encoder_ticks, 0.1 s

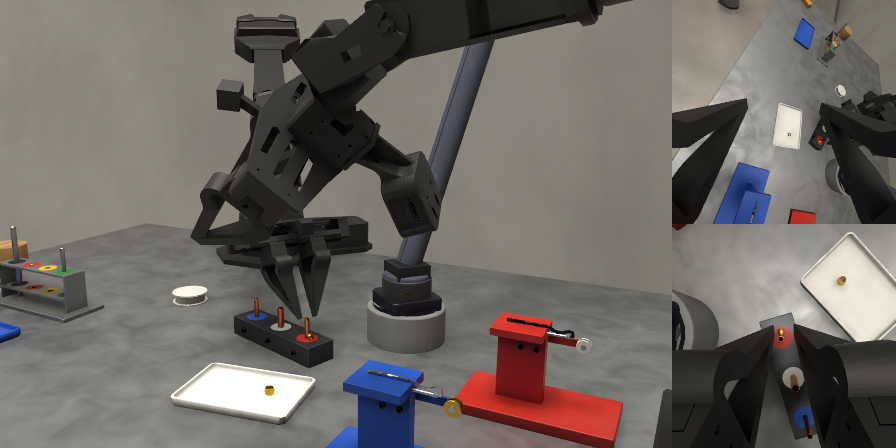R joints 77 17 103 16 37 145, 140 13 63, -6 43 -90, 98 19 2, 18. L joints 50 -35 135 7 29 -157, 261 209 227, 45 -63 -63, -50 -76 41, 66. Camera 340 694 321, -33 -92 -21, -94 33 -1
2922,2244,3218,2225,2465,3700,18,2619,1649,3584,2130,2383,258,66

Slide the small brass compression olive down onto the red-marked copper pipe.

2913,2274,3110,2177,2565,3772,21,2619,1649,3584,2130,2383,258,66
